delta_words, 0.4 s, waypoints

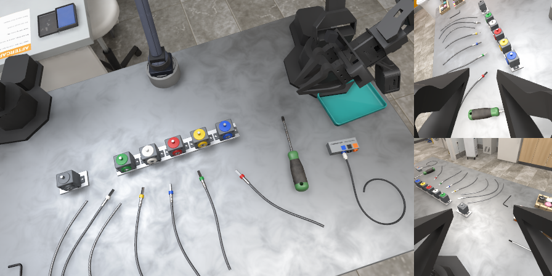R -727 397 280, 72 44 -53, -59 0 -81, 66. L 133 472 316, -77 59 -26, 2 42 91, 30. Camera 721, -10 90 41, 99 11 0

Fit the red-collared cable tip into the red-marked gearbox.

L left 69 down 124 near 64 tipnear 11 cw 12 tipright 21
